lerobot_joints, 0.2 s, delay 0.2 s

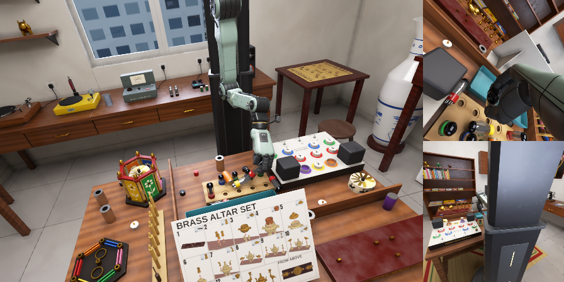R joints -23 -9 114 -17 -72 7, 477 114 149, 1 -21 -98, 98 20 -4, 24, tips 20 34 148, 31 76 150, 8 78 150, -13 50 69. Torso joints 772. Base. Camera 1236 15 818, -82 -11 -56, -6 99 -10
{"j1.pos": -22.6, "j2.pos": -9.3, "j3.pos": 113.7, "j4.pos": -16.6, "j5.pos": -72.2, "j6.pos": 7.2, "grip.pos": 21, "thumb_x.pos": 20.0, "thumb_y.pos": 34.0, "thumb_z.pos": 148.5, "index_x.pos": 30.6, "index_y.pos": 76.3, "index_z.pos": 149.9, "middle_x.pos": 7.5, "middle_y.pos": 78.5, "middle_z.pos": 149.5, "ring_x.pos": -13.5, "ring_y.pos": 50.3, "ring_z.pos": 68.6, "t1.pos": 772.4, "forward.pos": 0.0, "left.pos": 0.0, "turn_left.pos": 0.0}

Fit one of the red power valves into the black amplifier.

{"j1.pos": -6.3, "j2.pos": -9.2, "j3.pos": 114.4, "j4.pos": 8.8, "j5.pos": -72.0, "j6.pos": -7.2, "grip.pos": 8, "thumb_x.pos": 21.7, "thumb_y.pos": 52.3, "thumb_z.pos": 143.2, "index_x.pos": 29.2, "index_y.pos": 67.4, "index_z.pos": 147.2, "middle_x.pos": 7.4, "middle_y.pos": 69.5, "middle_z.pos": 146.0, "ring_x.pos": -13.4, "ring_y.pos": 50.9, "ring_z.pos": 67.5, "t1.pos": 772.4, "forward.pos": 0.0, "left.pos": 0.0, "turn_left.pos": 0.0}
